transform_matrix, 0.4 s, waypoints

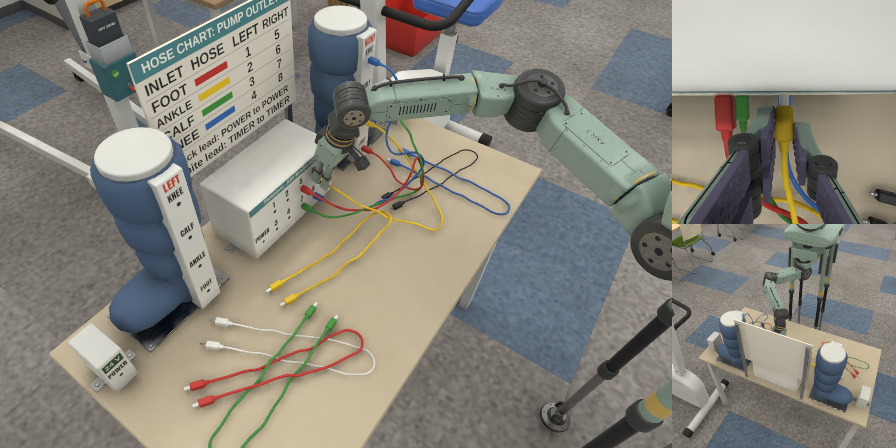R 912 95 124, 28 0 -96, -1 -100 0, 13. Base. Camera 411 758 913, 37 -54 -76, -81 -59 2
matrix: 0.960 -0.010 0.280 0.912 -0.010 -1.000 -0.001 0.095 0.280 -0.002 -0.960 0.124; gripper: 0.013
base: 0.000 0.000 0.000

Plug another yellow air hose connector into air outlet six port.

matrix: 0.958 -0.008 0.287 0.924 -0.009 -1.000 0.002 0.095 0.287 -0.004 -0.958 0.124; gripper: 0.006
